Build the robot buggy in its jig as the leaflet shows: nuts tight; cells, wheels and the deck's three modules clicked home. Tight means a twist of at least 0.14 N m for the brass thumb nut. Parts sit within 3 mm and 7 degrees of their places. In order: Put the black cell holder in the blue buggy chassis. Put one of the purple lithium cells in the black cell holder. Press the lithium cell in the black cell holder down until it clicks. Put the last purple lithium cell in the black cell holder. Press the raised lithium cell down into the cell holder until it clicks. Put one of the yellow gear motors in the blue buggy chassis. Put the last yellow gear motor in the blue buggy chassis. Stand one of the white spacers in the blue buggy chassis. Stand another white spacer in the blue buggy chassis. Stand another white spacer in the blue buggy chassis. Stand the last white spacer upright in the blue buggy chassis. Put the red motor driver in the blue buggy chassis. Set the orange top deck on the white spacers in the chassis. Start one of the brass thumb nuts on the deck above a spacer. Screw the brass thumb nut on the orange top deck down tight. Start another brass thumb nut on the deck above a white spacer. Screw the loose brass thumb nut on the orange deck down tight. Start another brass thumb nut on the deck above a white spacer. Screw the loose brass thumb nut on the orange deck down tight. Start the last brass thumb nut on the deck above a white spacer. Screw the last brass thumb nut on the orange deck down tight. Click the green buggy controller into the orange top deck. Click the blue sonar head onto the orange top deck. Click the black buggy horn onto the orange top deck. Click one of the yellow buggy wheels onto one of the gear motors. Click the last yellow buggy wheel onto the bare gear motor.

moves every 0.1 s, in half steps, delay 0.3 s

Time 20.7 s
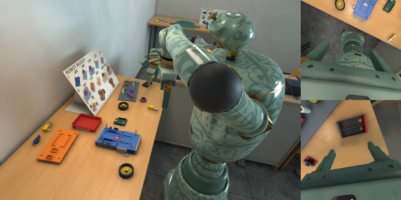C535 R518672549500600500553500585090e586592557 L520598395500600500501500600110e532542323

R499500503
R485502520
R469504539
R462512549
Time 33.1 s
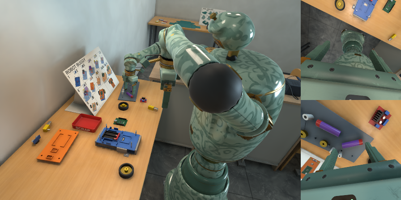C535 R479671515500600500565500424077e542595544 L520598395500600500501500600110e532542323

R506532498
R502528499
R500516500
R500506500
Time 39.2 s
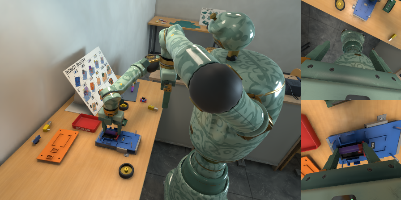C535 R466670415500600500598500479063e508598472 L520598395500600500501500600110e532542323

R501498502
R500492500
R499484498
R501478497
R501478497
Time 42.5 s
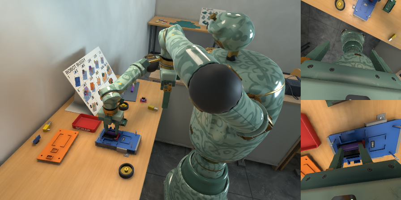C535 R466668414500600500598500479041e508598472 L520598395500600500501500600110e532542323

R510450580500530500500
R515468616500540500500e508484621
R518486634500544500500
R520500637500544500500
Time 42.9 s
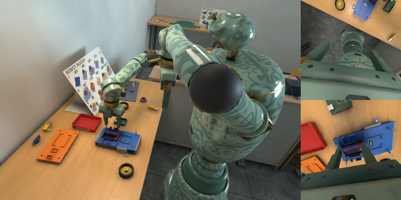C535 R467659423500600500594500467072e508592483 L520598395500600500501500600110e532542323

R520510633501544497500
R521516635501544497500
R521520635501544497500
R520522633500544500500
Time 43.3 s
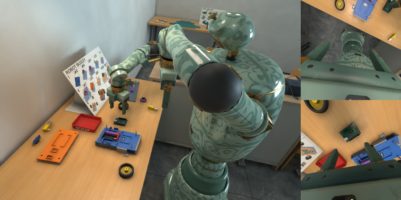C535 R471658451499600500579500439072e514591509 L520598395500600500501500600110e532542323

R518524634500544500500
R518524634502544499500
R519524631502544499500
R520524633502544499500
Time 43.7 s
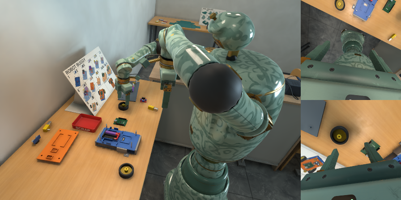C535 R475663479499600499556500417072e526594529 L520598395500600500501500600110e532542323

R520522633500544500500
R517520632500542500500
R518518629502542499500
R517514621502540499500
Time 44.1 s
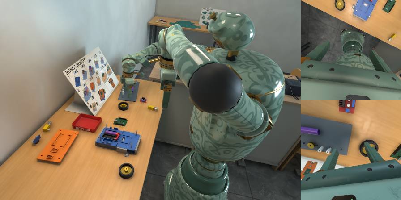C535 R478668506500600499527500404072e540596542 L520598395500600500501500600110e532542323

R513508590500530500500
R508502560500518500500
R505500526502508499500
hold
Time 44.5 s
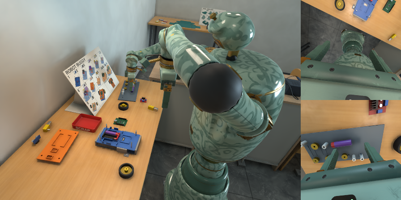C535 R482671532500600499498499400072e550596548 L520598395500600500501500600110e532542323

hold
hold
R503506497
R505512496500498500500
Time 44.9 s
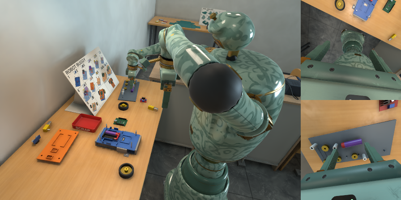C535 R482671534500600500496500400072e550596549 L520598395500600500501500600110e532542323

R505524496500496500500
R503530497
R502526499
R503522501
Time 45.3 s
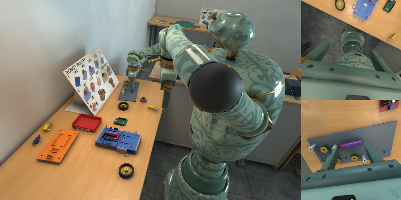C535 R483674533500600500498500400072e550597548 L520598395500600500501500600110e532542323

R501524502
R503522501496500500460
R503522501496500500460
R503522501493500499460
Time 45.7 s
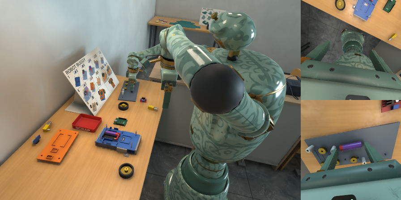C535 R482675533500600502498502400072e550598548 L520598394500600500501500600110e532542323

R503516507496500500460
hold
hold
hold
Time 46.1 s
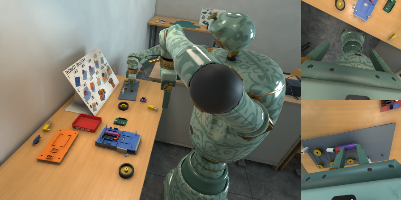C535 R482676533499600500498500400000e550598548 L520598394500600500501500600110e532542323

hold
R499502503500500500500
hold
hold
hold
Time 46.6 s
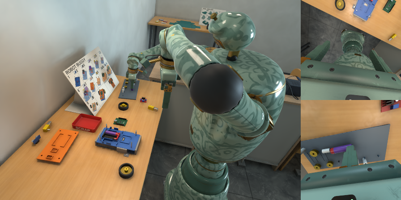C535 R482676533499600500498500400000e550598548 L520598394500600500501500600110e532542323

hold
R500500500
hold
hold
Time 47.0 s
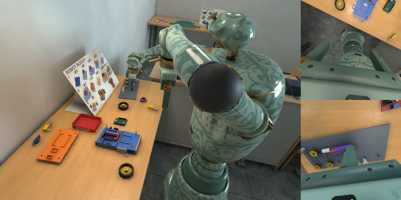C535 R482676533499600500498500400000e550598548 L520598395500600500501500600110e532542323

hold
R500500500500500500540
R500500500500500500540
R500500500500500500540
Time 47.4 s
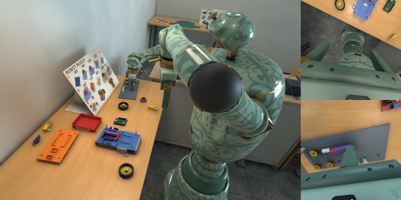C535 R482676533499600500498500400000e550598548 L520598395500600500501500600110e532542323

R503500501500500500539
hold
R500500500
R500498500
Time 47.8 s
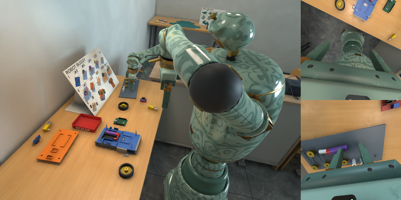C535 R482676533499600500498500400072e550598548 L520598395500600500501500600110e532542323

R503494501
R505486502
R504476500
R502472499501500497500
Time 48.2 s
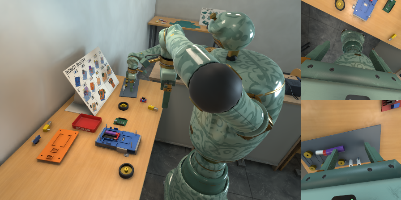C535 R482676533499600500498500400073e550598548 L520598395500600500501500600110e532542323

R500480500
R500492500500500500500
hold
hold
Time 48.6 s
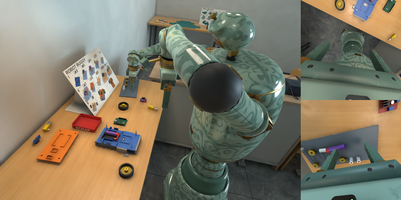C535 R483671533500600500498500400073e551596549 L520598395500600500501500600110e532542323

R501498502500490500460
R499498503500476500460
R501496506500456500460
R500494511500438500490
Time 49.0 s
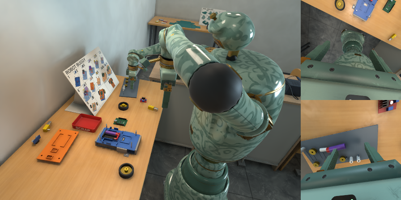C535 R483671533500600500500500400071e551596549 L520598395500600500501500600110e532542323

R502494514500426500500
R500498515500420500500
R500500515500418500500
R500502515500418500500
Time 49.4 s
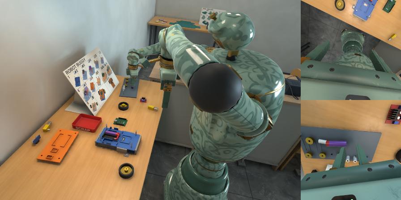C535 R483670535500600500540500408030e551595549 L520598395500600500501500600110e532542323

R501502517500418500500
R501502517500418500500
R500502515502422499500
R501502513502428499500
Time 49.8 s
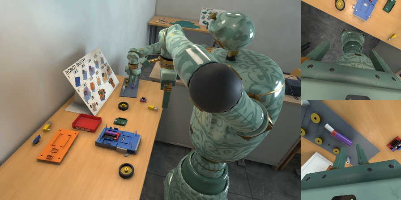C535 R482671539500600499588500453030e552595549 L520598395500600500501500600110e532542323

R499502509500446500500
R501500506500466500500
R502498504500484500500
hold
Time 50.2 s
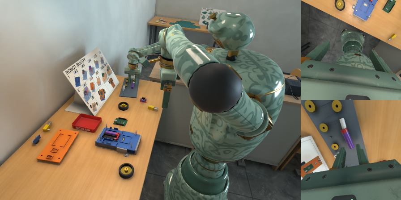C535 R482671542500600500600500493030e551594549 L520598395500600500501500600110e532542323

hold
hold
R500508500500498500500
R501520502500494500500
R501530502
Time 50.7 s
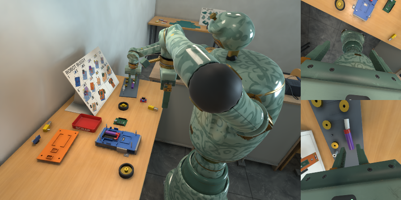C535 R482671542500600500600500501030e552594549 L520598395500600500501500600110e532542323

R500534500
R502530499
R502520499
R500510500
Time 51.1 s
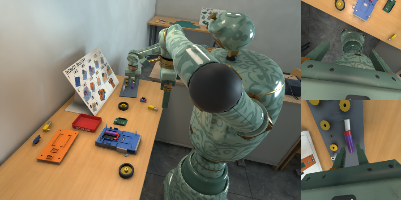C535 R482677542500600500600500503030e550597549 L520598395500600500501500600110e532542323

hold
hold
R502498499500500500470
hold
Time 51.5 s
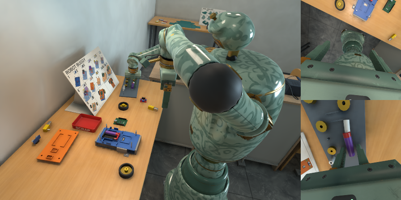C535 R482680542500600500600500503030e550598548 L520598395500600500501500600110e532542323

hold
hold
hold
hold
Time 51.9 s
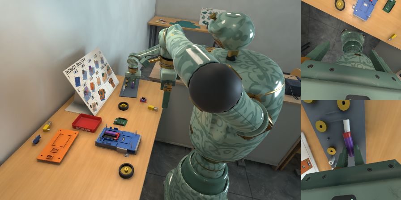C535 R482680542500600500600500503016e550598548 L520598395500600500501500600110e532542323

R500492500
R502480499
R501462493
R504450479
R511456439500510500500e507478506
R518474399500520500500e498484501
R521490376500526500500
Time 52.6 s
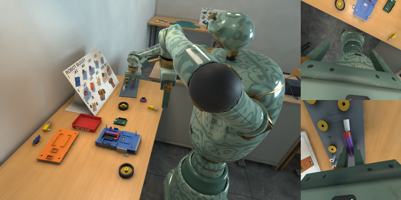C535 R482675541500600500600500503016e551595549 L520598395500600500501500600110e532542323

R523500366499528498500
R524508363497528499500
R523512366498528501500
R524516363498528501500
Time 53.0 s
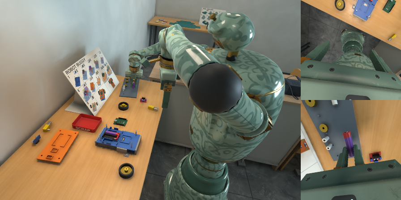C535 R486670520500600501599500489016e549594548 L520598395500600500501500600110e532542323

R523520366500528500500
R522526373500526500500
R521530382498526501500
R517528412498520501500
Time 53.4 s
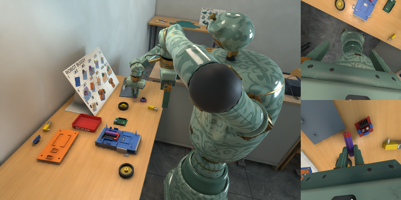C535 R491673492500600500595500469016e538598541 L520598395500600500501500600110e532542323

R510522448498512501500
R505514476
R501508493500502500500
R500502500
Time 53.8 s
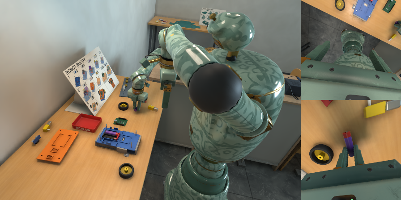C535 R495679471500600501589500455016e529605531 L520598395500600500501500600110e532542323

hold
hold
hold
hold
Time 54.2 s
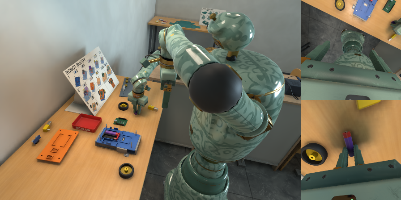C535 R495680469500600500588500453016e529605530 L520598395500600500501500600110e532542323

R500502500
R500504500
R502504499
R502504499
R500504500
R500498500
hold
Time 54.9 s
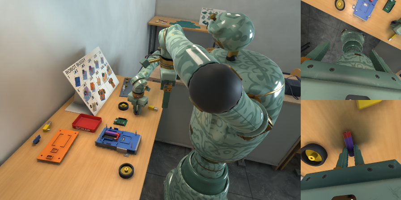C535 R495681469500600500588500453016e529606530 L520598395500600500501500600110e532542323

hold
hold
hold
hold
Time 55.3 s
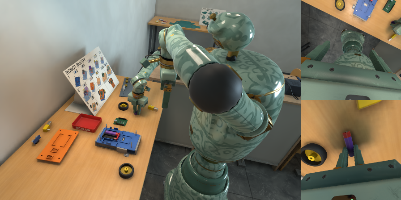C535 R495681469500600500588500453016e529606530 L520598395500600500501500600110e532542323

R501500502500500500510
hold
hold
R502494499
R502486499
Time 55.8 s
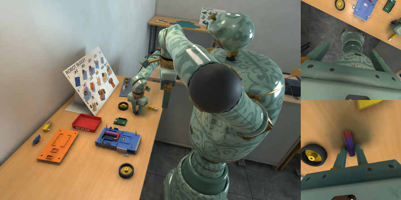C535 R495681469500600500588500453026e529606530 L520598395500600500501500600110e532542323

R500476500500514500500
R500470500500532500500
R501474502500556500500
R503484503500576500500
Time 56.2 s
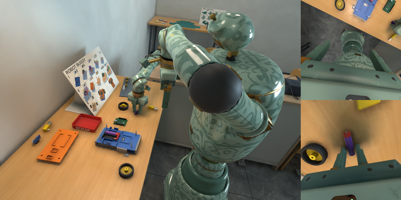C535 R495679469500600500587500450026e529605531 L520598395500600500501500600110e532542323

R504490505500586500500
R505492507500590500540
R505494507500592500540
R506496508500592500532
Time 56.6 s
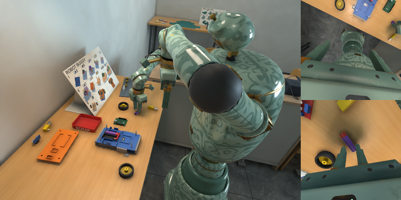C535 R495675470500600500552500415026e530606532 L520598395500600500501500600110e532542323

R505498511500590500500
R507500510500586500500
R505502507501568502500
R504500505501546502500
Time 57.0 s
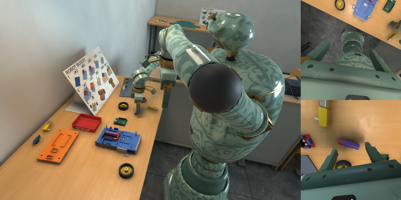C535 R496674472501600500481500402076e533610533 L520598395500600500501500600110e532542323

R503498501500524500500
hold
R500500500
hold
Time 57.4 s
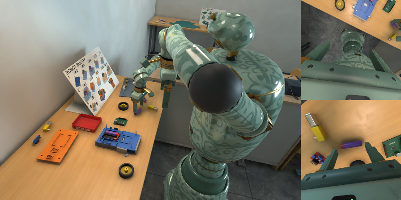C535 R497674473500600500454500411076e535612534 L520598395500600500501500600110e532542323

hold
R502508499500500500500
R501520497500502500500
R501526497
R499524498
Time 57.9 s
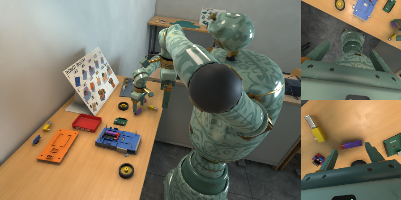C535 R497675473500600500453500412076e535612534 L520598395500600500501500600110e532542323

R500516500
R502506499
hold
hold
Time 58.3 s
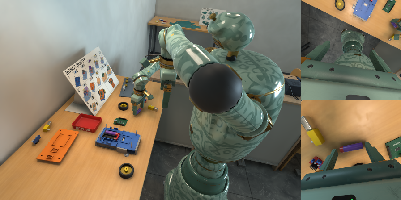C535 R497680472500600500452500412076e535615533 L520598395500600500501500600110e532542323

R500500500500500500460
R500500500500500500460
R500498500500500500490
R500498500500500500490
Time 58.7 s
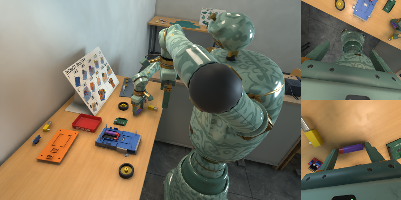C535 R497680472500600500452500412064e535615533 L520598395500600500501500600110e532542323

R500498500500500500490
hold
hold
R502500499
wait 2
R501492502
R499484498500502500500
R494468487501508502500
R487454469501516502500
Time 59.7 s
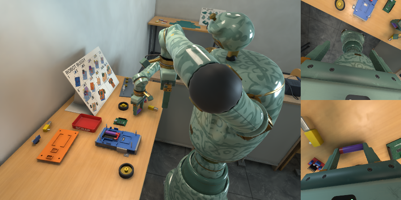C535 R497680472500600500452500412063e535615533 L520598395500600500501500600110e532542323

R470448441500534500500
R457448414499552498500
R449454396500562500500
R447460388499564503500e434492398
